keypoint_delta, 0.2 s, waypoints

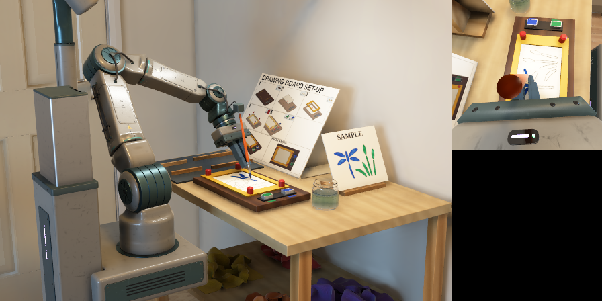R 51 561 1980, 43 81 -41, -70 1 -72, 6. Base. Camera 631, 0 25 97, 100 1 0

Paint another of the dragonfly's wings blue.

R492500506494502496502502505 B500500500
